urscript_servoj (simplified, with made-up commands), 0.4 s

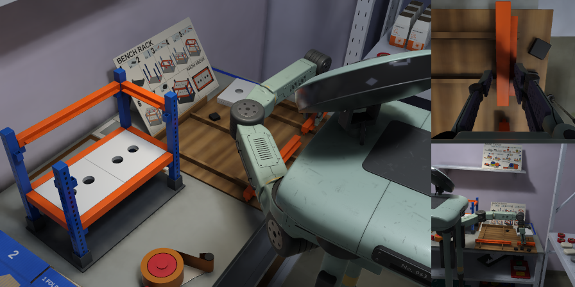R joints 35 96 87 67 88 83 -12, 461 -641 66, 0 -20 -98, -100 1 -1, 37. Torso joints 616. Base. Camera -3 693 1043, 42 -65 -63, -83 -56 2
servoj([0.6061, 1.6735, 1.5195, 1.1685, 1.5430, 1.4570, -0.2044])
rq_move(176)
set_torso([0.616])
set_base([0.000, 0.000, 0.0000])

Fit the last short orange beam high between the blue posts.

servoj([0.6050, 1.6712, 1.5215, 1.1712, 1.5452, 1.4535, -0.2058])
rq_move(228)
